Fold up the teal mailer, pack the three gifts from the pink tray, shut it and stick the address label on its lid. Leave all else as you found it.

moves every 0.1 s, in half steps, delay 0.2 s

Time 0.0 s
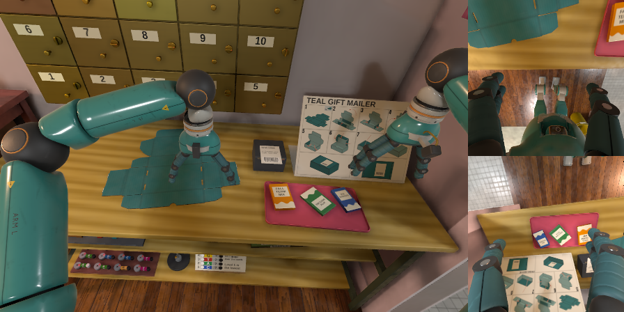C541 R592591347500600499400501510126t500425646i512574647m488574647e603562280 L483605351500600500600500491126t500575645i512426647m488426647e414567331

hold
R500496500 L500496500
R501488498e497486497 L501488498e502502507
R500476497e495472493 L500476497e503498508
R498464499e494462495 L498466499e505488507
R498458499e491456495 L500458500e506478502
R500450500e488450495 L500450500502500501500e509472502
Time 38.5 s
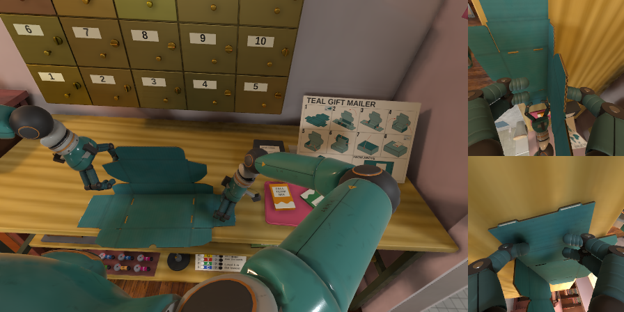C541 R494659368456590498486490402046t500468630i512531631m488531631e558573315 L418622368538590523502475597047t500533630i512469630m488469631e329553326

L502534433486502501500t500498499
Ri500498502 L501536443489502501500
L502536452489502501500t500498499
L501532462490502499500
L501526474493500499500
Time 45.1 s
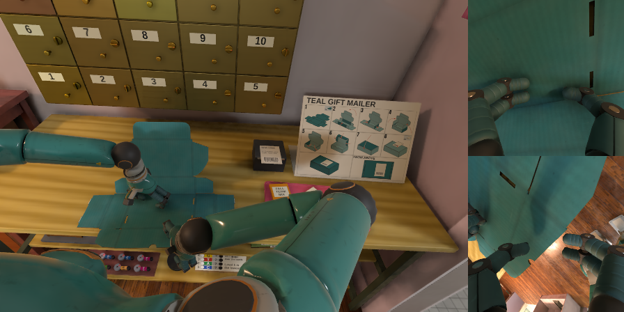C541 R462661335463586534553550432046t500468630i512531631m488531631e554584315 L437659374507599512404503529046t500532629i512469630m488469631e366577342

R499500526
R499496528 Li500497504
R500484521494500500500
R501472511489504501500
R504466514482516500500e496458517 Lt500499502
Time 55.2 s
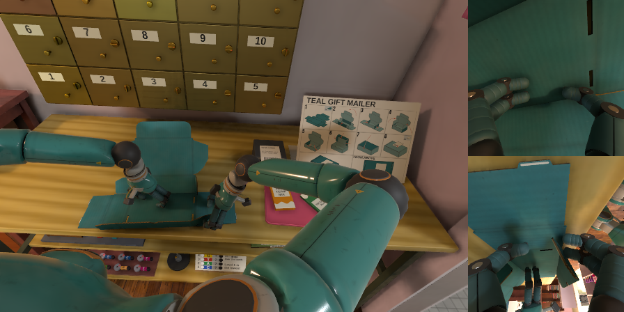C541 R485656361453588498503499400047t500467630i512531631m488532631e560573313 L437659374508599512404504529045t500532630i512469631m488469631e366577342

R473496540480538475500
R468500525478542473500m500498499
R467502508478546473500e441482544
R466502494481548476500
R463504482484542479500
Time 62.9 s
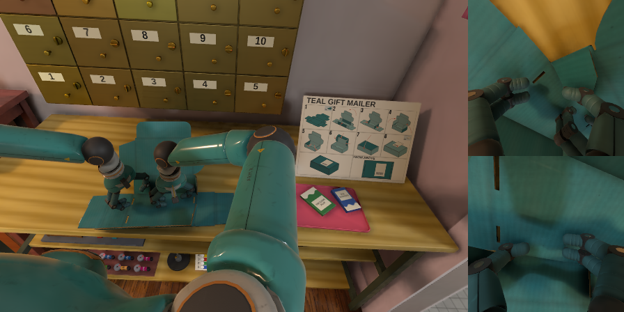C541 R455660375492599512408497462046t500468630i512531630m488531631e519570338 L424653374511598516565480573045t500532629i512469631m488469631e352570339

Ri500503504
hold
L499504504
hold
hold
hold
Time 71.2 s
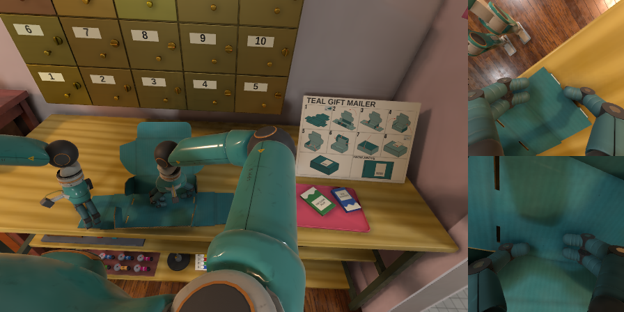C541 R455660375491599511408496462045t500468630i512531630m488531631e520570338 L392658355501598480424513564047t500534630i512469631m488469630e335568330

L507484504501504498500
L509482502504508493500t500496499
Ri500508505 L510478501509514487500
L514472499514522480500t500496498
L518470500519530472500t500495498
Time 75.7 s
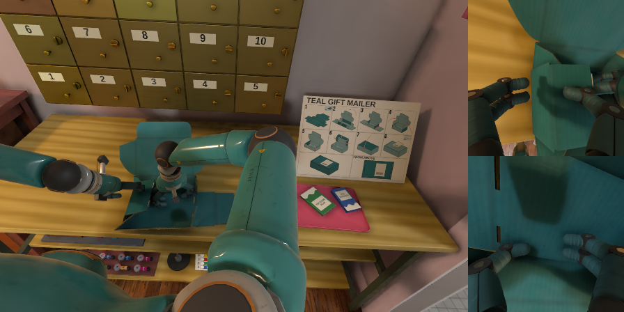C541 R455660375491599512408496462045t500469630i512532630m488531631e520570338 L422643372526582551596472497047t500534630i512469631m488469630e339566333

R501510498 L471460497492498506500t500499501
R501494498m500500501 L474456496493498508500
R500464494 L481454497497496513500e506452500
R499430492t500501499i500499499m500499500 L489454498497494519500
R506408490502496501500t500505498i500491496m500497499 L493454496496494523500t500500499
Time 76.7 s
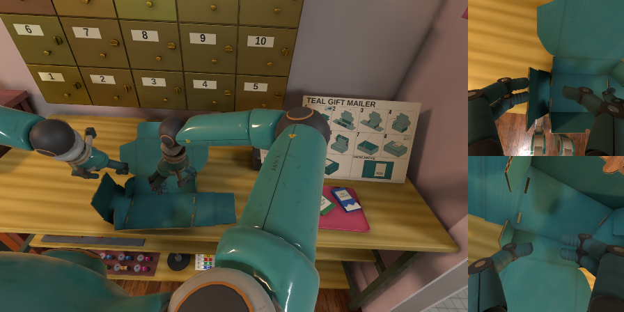C541 R460637372482598513415491448036t500474628i512527630m488526629e531558334 L415621371500589546600497505045t500532630i512469631m488469630e343546334

R557504488509446529500 L563508504
R557506488512446529500 L563514504499498502500
R555508492512446529500 L560526501494494500500e568516522
R551514493515448529500 L555542500489492501500
R541524498521452531500 L547566498483486501500
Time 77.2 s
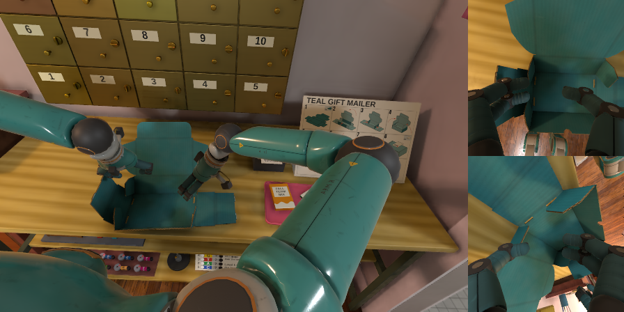C541 R475636368452588505455481413046t500468629i512531630m488531631e555561319 L432623371496590544600501507045t500532630i512469631m488469630e360548342

R531532503527454533500 L539586494479482503500
R526542507531458534500 L531596492479482503500
R521546510531462534500 L522598493482484500500
R513536506525472526500 L511592496490490499500
R505522504515484516500 L501582498
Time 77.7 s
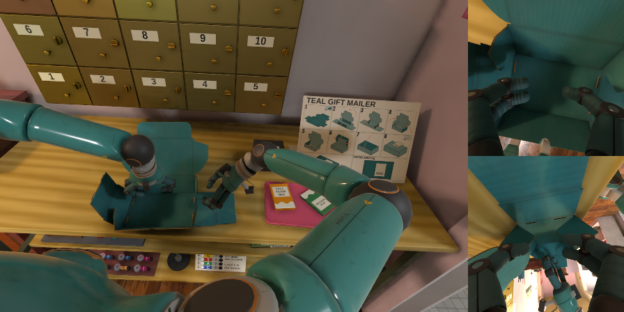C541 R484644368428569498499496400046t500468630i512531631m488531631e562577310 L443643369489596527598505521045t500532630i512469631m488469630e378560345

R502508501508494507500 L498560499500500500500
L500540500
L500524500
R500504500500500500500 L498526499t500502501
Lm500501502
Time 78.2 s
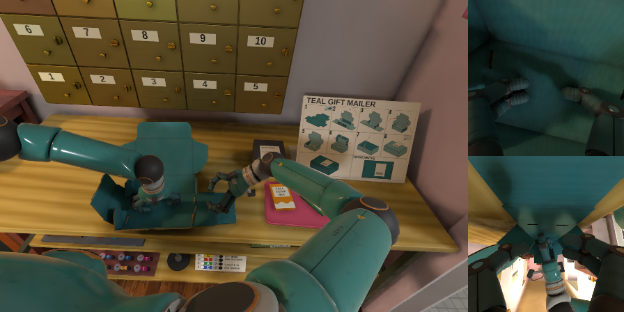C541 R485647369421561496510506401046t500468630i512531631m488531631e561586308 L444659369489596524597505524044t500531628i512469631m488468629e382573345

L497524497m500502503
Lt500503504
Lm500503504
Lt500504504m500503505
hold
Lt500504505m500503505
R500498506 Lt500504505m500503505
hold
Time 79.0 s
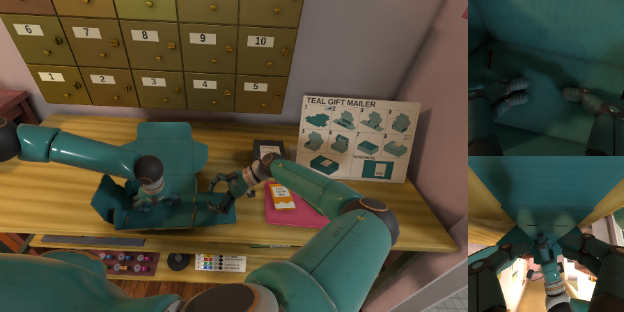C541 R485648369421561496510506401046t500468630i512531631m488531631e560586308 L444659369489597523597505524045t500531628i512469631m488468629e382573344

Lt500505505m500503505
Lt500505504
Lm500503505
Rt500497502i500503502m500503502 Lt500506504
Rt500481508i500520509m500520509
Rt500458508i500546509m500546509
Rt500443498i500561498m500561498
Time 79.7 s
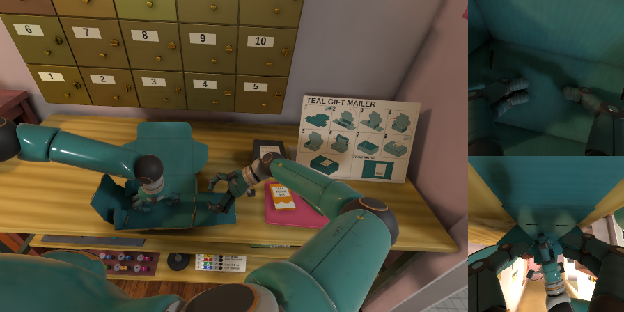C541 R485647369421561496510506401050t500466631i512533632m488533632e560586308 L444659369489597523597505524045t500531629i512469631m488469630e382573345

Rt500451489i500551489m500551489 Lt500506504
Rt500470487m500529487 Lm500502505
Rt500486492i500511493
hold
R500502503
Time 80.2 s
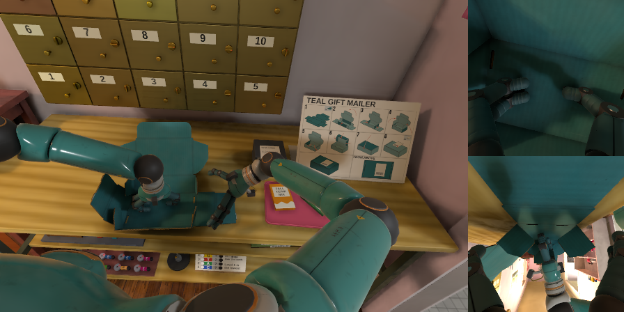C541 R485647369421561496510506401126t500401628i512600630m488600630e560586308 L444659369489597523597506524045t500532629i512469631m488469630e382573345

R496508502498498499500t500500499 Lm500501505
R487520502495498496500 Lt500507504
R476532503493500496500
R463542503491502495500
R457540500491500495500
R456526502
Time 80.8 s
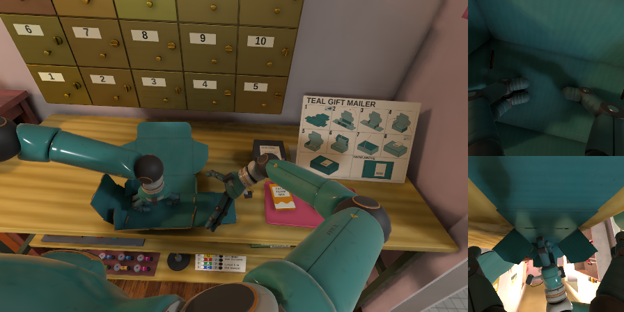C541 R482651369422563494510503401126t500399626i512602629m488602629e558588310 L444658369489597523597506524045t500532629i512469631m488469630e382573345

R463514503 Lm500500504
R472506502
R482504500
hold
Lt500508504
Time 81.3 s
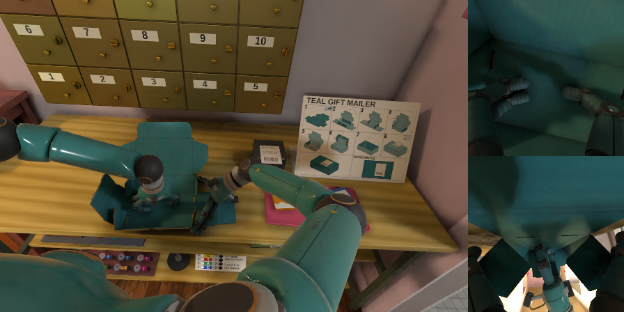C541 R472657368424564491511499401126t500399626i512602629m488602629e552592314 L444658369489597523597506524045t500532629i512469631m488469630e382573345

hold
hold
R500500503502502501500t500499500i500491505 Lm500499504
R500496503503502503500i500487508
R500492503506502505500i500488507
R500488503508502507500i500489507
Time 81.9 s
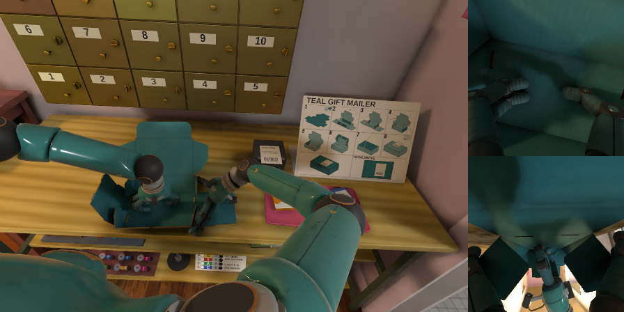C541 R471657368423564492510500401126t500398626i512597632m488602629e552592314 L444658369489597523597506524045t500532629i512469631m488469630e382573345

R502490504506500508500i500488508
R503494503503500505500i500488508 Lm500499505
R503494503502500504500i500489507
R505494504t500505504i500498501m500496503
R502496504500502503500t500514510i500491503m500489508 Lm500498505
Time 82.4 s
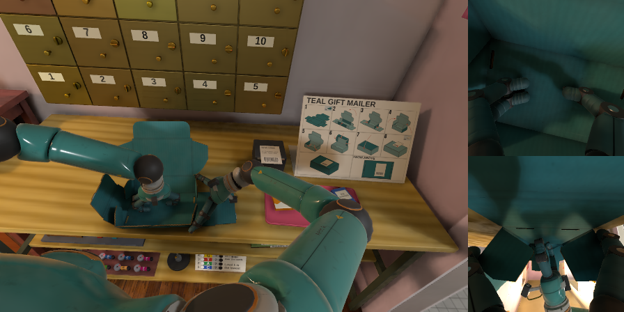C541 R471654368420560496510506401126t500398626i512583642m488602629e554592312 L444659369489597523597505524045t500532629i512469631m488469630e382573345

Rt500523514i500482505m500482512
R500500503499500502500t500522512i500477507m500483511
Rt500520510i500472508m500481509
Rt500521509i500465509m500477508
Rt500518508i500464508m500480506
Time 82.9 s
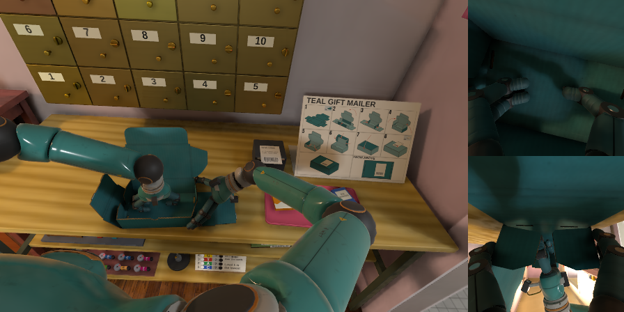C541 R472653368419558496509506401126t500418639i512576644m488584641e555592311 L444658369489597523597506524045t500532629i512469631m488469630e382573345

Rt500520507i500461504m500482505
Rt500520507i500459503m500483505
Rt500516505i500469504m500487504 Lm500497505
Rt500506502i500490503m500496501
Rt500500499i500502501m500502500
Rt500498498i500503500m500503499
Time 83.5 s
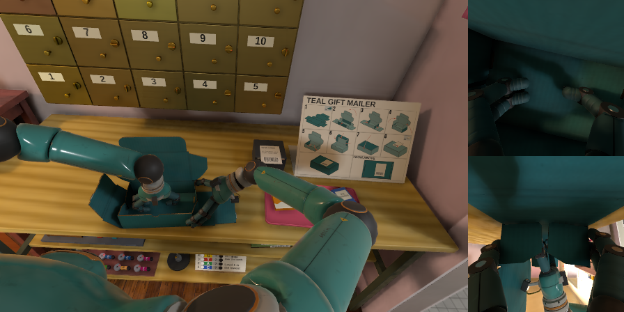C541 R472653368419558496510506401126t500424644i512571646m488570646e555592311 L444658369489597524597506524045t500532629i512469631m488469630e382573345

Rt500497498i500500501m500501500 Lt500508503
Rt500498499
Rm500498501
Rt500501500 Lt500507503m500496505
Rt500502500i500496502m500497501
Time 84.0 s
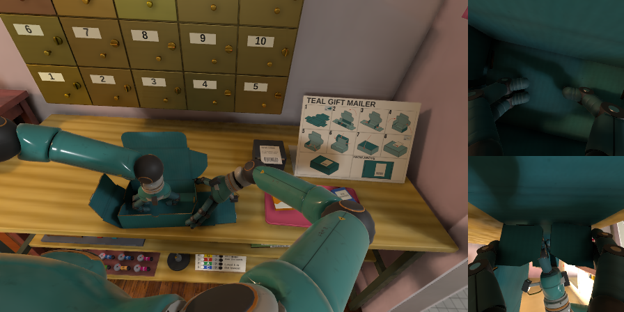C541 R472653368419558496509506401126t500421641i512577645m488575644e555592311 L444659369489597523597506524045t500532629i512469631m488469630e382573345

hold
Rt500502500m500496502
Ri500495502
Lt500506503
Rt500502501i500494502m500496502
Rt500504502
Rt500505503m500495502
Rt500506503i500494503
Rt500507503 Lm500496506
hold
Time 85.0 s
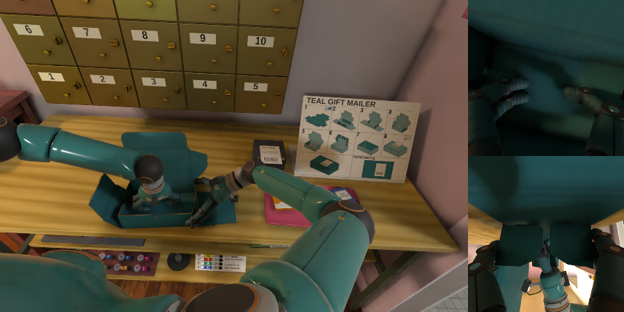C541 R472653368419558496510506401126t500423641i512576646m488575645e555592311 L444659369488597523597506524045t500532629i512469631m488469630e382573345

Rt500507503i500493503m500494502 Lt500505503m500495506
hold
Rt500506503i500492503
Rt500506502m500494502
hold
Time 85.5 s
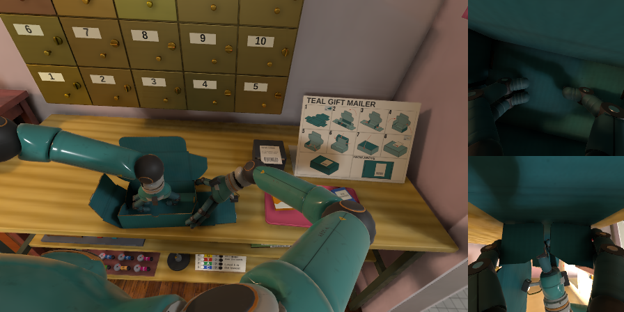C541 R472653368419558496509507401126t500426643i512576646m488574645e555592311 L444659369488597523597506524045t500532629i512469631m488469630e382573345

Rt500507502i500491503 Lt500505503
Rm500493502
hold
Lt500504503
Ri500490503
Rt500508503
hold
Ri500490503m500493502
hold
Ri500489504
Rm500492503
Rt500509503
Ri500488504
hold
hold
Rm500492503
hold
Ri500487505 Lm500496507
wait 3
Lt500504502
Ri500486505
Rm500491504
hold
hold
Ri500486504m500491503 L497522497503502497500
L498486493518512494500
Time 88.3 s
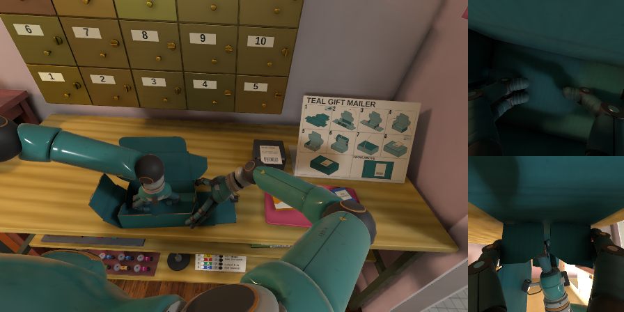C541 R472653368419558496509507401126t500427644i512575646m488574646e555592311 L444659369488596523597506524045t500531629i512469631m488468630e383573345

L498444487532520490500t500503502m500495506e465450504
Rt500509503i500486504 L490412497529518491500t500499500m500497502e458430503
L480400504518512497500t500498499m500503496
Rm500492502 L471402509509510502500m500504495
L466404513505508504500
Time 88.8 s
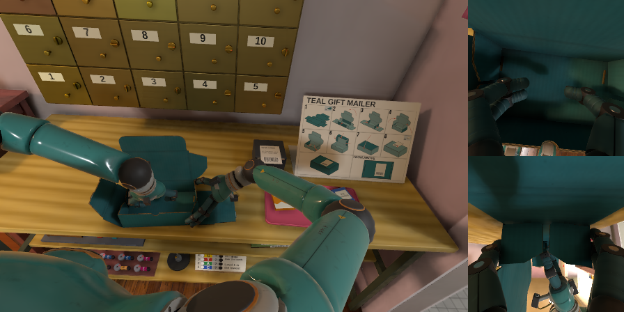C541 R472653369419558496509507401126t500425644i512574646m488573646e555592311 L443647368496592540599498514050t500535631i512469631m488464636e376564345

L448418511502506501500t500499499m500501498
Ri500488504 L428436507502506501500
Rm500494502 L411464500501504498500m500500499
L402488495500502497500e399480458
Ri500489504 L396500492498502496500e397486448
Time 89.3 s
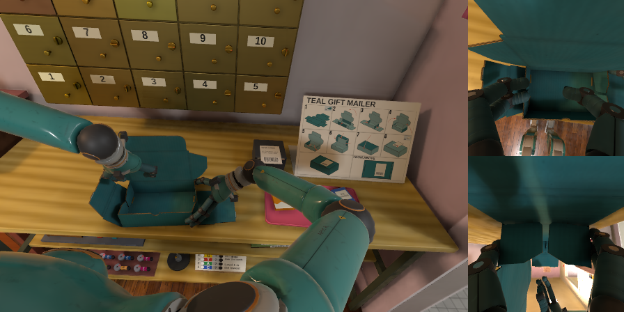C541 R472653369419558496509506401126t500425643i512573647m488572646e555592311 L430623371498589546600499506046t500532629i512469631m488469631e360547342

Rm500495501 L397502494498500496500e400490441
L396506495500500494500e403496432
L399512495501502493500e409498425
Rm500496501 L419544496502504486500
Ri500489503 L446572501505504478500
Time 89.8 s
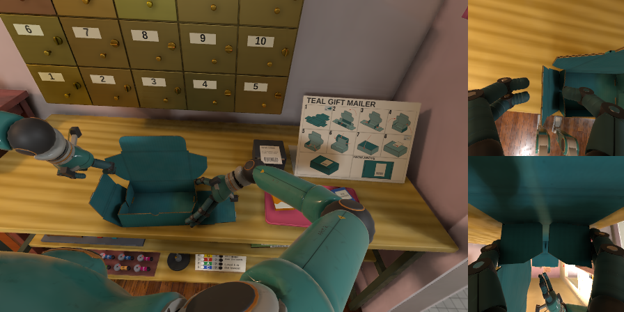C541 R472653369419558496509506401126t500425643i512574647m488572646e555592311 L402621370503589546600494505046t500532629i512469631m488469631e332543326

L473596503508506472500
L495594506509508471500
Rm500497502 L523558504507506480500
Ri500490504 L550514503502502489500e520524525
L563486506501500496500e530506536
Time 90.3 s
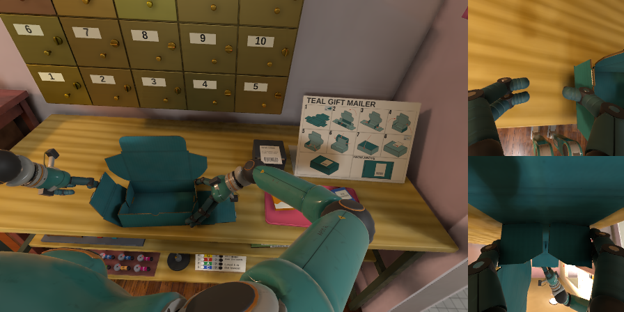C541 R472653369419558496509506401126t500425643i512574646m488572645e555592311 L390640371523584550597474499045t500532629i512469631m488469631e318554313

L566476506e534502540
L570478505t500501500e539506544
L570484505500500500500e544508543
Ri500489503 L564496505e546512542
L557508504e544518538
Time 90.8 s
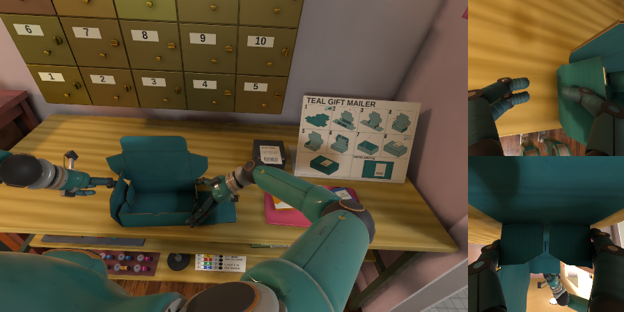C541 R472653369419558496509506401126t500425644i512575647m488574646e555592311 L406638372528581551595469497045t500531629i512469631m488469631e325558322

L548522502
L540526503t500502501
L524530502
Ri500489504 L513526500
Rm500495501 L506518500
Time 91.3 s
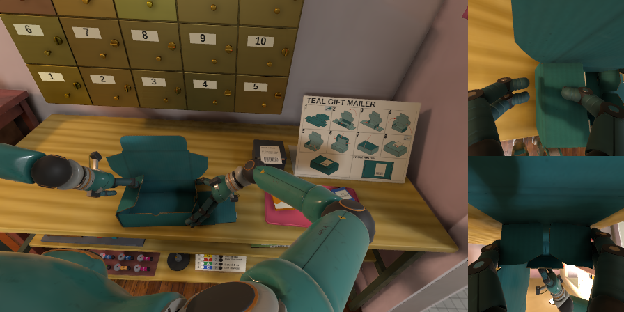C541 R472653369419558496509506401126t500425644i512575646m488574646e555592311 L421641373528581551595469497044t500531629i512469631m488469631e336563331

Lt500503502
hold
hold
hold
hold
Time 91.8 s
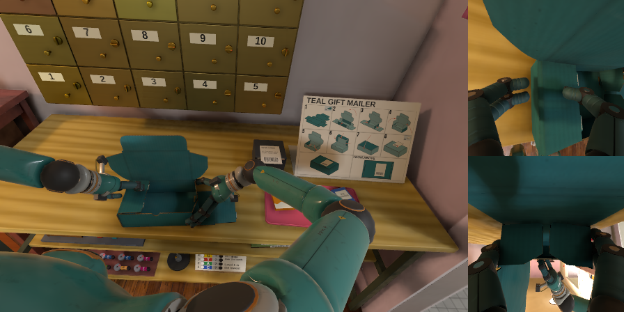C541 R472653369419558496509506401126t500425644i512575646m488573645e555592311 L423644373529581551595468497046t500533629i512469631m488469631e338566332

hold
hold
Lt500501501
Rm500496502
hold
hold
Ri500488504
hold
Lt500500501
hold
hold
hold
hold
Ri500488504
Ri500488505
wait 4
Ri500487504 Lt500500502
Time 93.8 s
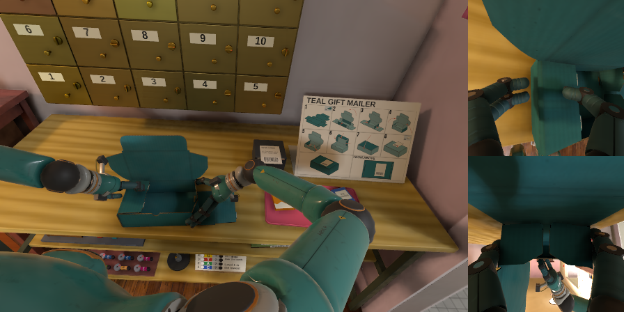C541 R472653369419558496509506401126t500425644i512575647m488574645e555592311 L423644373529581551595468497046t500532630i512469631m488469631e338566332

hold
hold
Lt500501501
hold
hold
Ri500488503m500495501
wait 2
Lt500501501
hold
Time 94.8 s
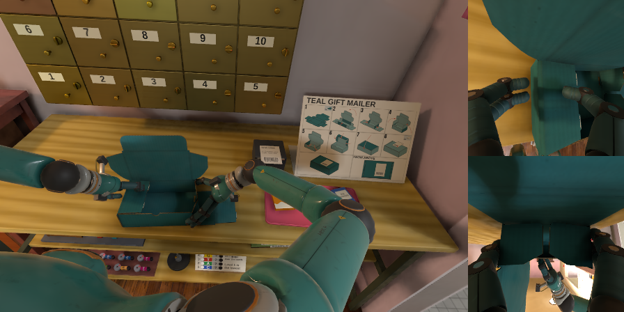C541 R472653369419558496509506401126t500425644i512574646m488573645e555592311 L423644373529581551595468497046t500532631i512469631m488469631e338566332

Ri500488504
hold
Rm500496501
Rm500496502
hold
Ri500488505
Rm500496502 Lt500502501
hold
hold
Lt500501501
hold
hold
Ri500487504
Rm500496501
hold
Lt500500501
hold
Ri500488503
hold
hold
hold
hold
Ri500488504
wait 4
Ri500488505
hold
hold
hold
Ri500487504
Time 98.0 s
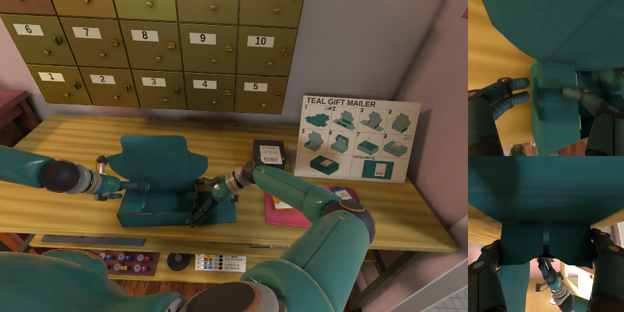C541 R472653369419558496509506401126t500425644i512575646m488573645e555592311 L423644373529581551595468497046t500533631i512469631m488469631e338566332

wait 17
Rt500515505i500483503m500492502 L497508500500500506500t500496500i500505500m500505500
Rt500504501i500493501m500502501 L499510502501498511500t500489499i500512500m500512500
Rt500499499i500499498m500511496 L500514503500496516500i500512500m500512500
Rt500495497i500502497m500512495 L499516504499494520500t500489499i500505500m500505500
Rt500495497i500503497m500509495 L502518504500494521500t500502499
Rt500496497i500504497m500504497 L502518504500494521500t500501498i500502499m500502499
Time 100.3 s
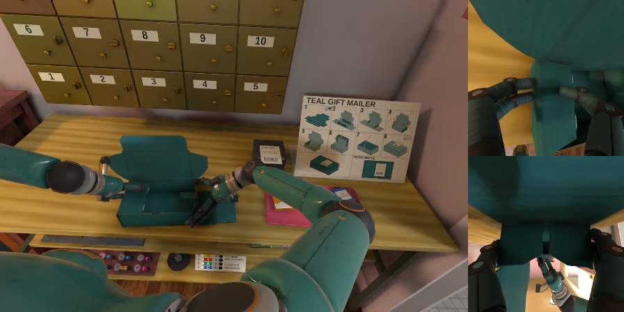C541 R472653369419558496509506401126t500424643i512574645m488577645e555592311 L423645373523582552597474498031t500526631i512478631m488477631e341567334

Rt500493497i500506498m500500499 L499520504503496518500i500503498e538502517
Rt500491496i500506498 L498518506503496515500t500498500i500504499m500504499
Rt500494498i500505499 L498518506502496513500i500504499m500504499
Rt500499501 L495520506504496511500t500497500i500504499m500504499
Rt500503503 L495520506505496510500t500497500i500504499m500504499
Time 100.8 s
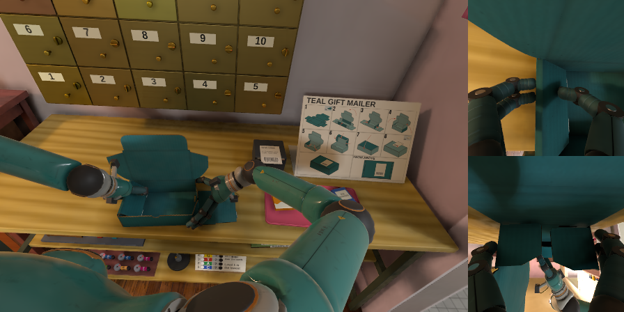C541 R472653369419558496509506401126t500414638i512581641m488584640e555592311 L423649374507584554600491502028t500525628i512479630m488479630e352568339

Rt500503502 L495518506505498510500t500496499i500505499m500504499
L495518506506498508500t500496499m500504499
L493520508506498505500t500495499i500505499m500504499
L495520506505500504500t500495499i500505499m500504499
L496518505506500502500t500495499i500505499m500505499
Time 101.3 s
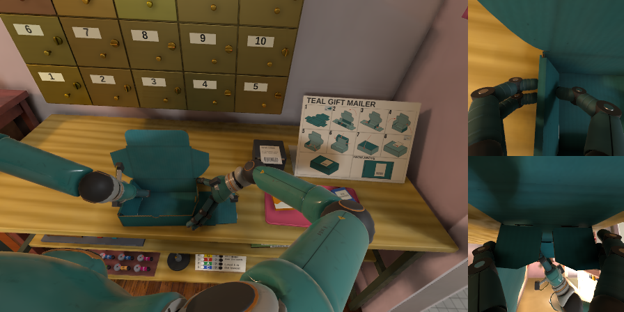C541 R472653369419558496509506401126t500414639i512584640m488584640e555592311 L423653376498582558600499505021t500522628i512483629m488483629e357571341

L496516505t500496499i500505499m500505499
L497512503503500500500t500496500i500505499m500505499
L500508503t500499501i500503500m500503500
Rt500501501 Lt500500502i500502501m500502501
Lt500501502i500501501m500501501
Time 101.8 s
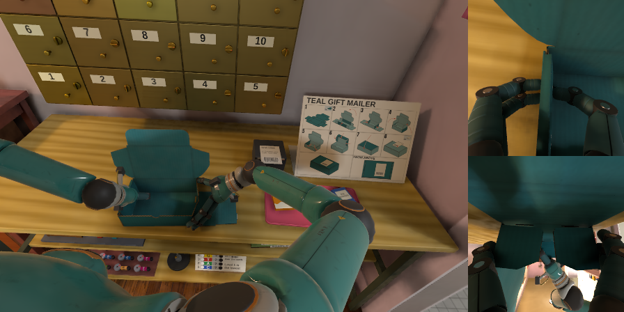C541 R472653369419558496509506401126t500414639i512584640m488584640e555592311 L422656377497579561600500505011t500517627i512488628m488487628e357574340

Lt500502501
L500502500t500500501
L500502500502500501500t500494497i500506498m500505498
Rt500502501 Lt500490495i500508496m500508496
L497500500503500503500t500489495i500510496m500510496
